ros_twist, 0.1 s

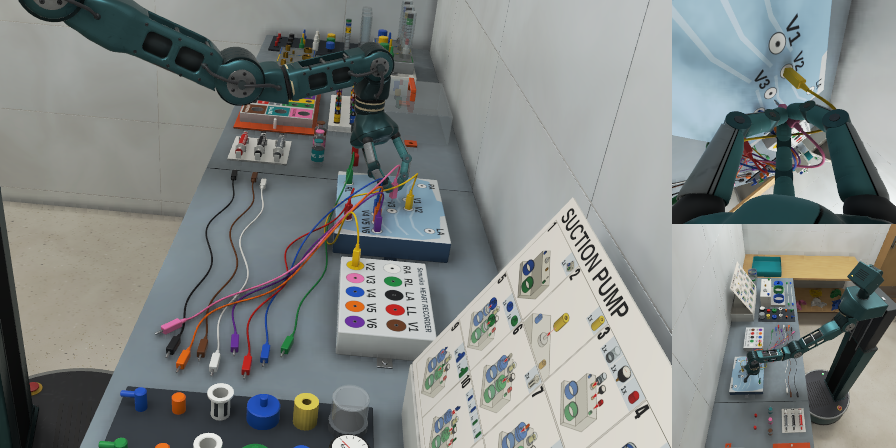R 684 -61 94, 24 -61 -76, 27 -71 65, 3, tips 0 -3 149, 11 6 151, -11 7 151. Base. Camera 242 -1289 705, 23 85 -48, 97 -22 9

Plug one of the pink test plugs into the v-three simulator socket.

twist: {linear: {x: 0.000, y: 0.000, z: 0.000}, angular: {x: 0.00, y: 0.00, z: 0.00}}
gripper: {position: 0.007}
thumb: {thumb_x: 0.000, thumb_y: 0.000, thumb_z: 0.000}
index: {index_x: 0.000, index_y: 0.000, index_z: 0.000}
middle: {middle_x: 0.011, middle_y: 0.010, middle_z: -0.001}
cmd_vel: {linear: {x: 0.000, y: 0.000}, angular: {z: 0.00}}
